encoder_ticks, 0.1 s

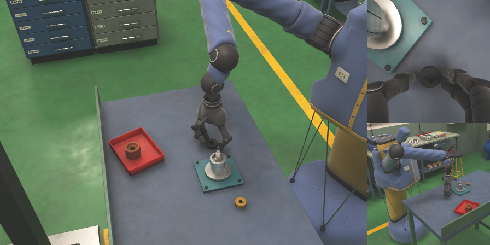R joints 127 31 -122 109 -69 26 -121, 725 -150 886, 0 0 -100, 27 -96 0, 53, tips 0 -38 176, 15 37 178, -15 37 178. Torso joints 466. Base. Camera 1359 667 1886, -40 -64 -66, -82 57 -5
3495,2396,664,3294,1260,2342,670,53,0,-38,176,15,37,178,-15,37,178,466,0,0,2048

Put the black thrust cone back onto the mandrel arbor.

3495,2396,664,3294,1260,2342,671,44,0,-34,176,15,32,178,-15,32,178,466,0,0,2048
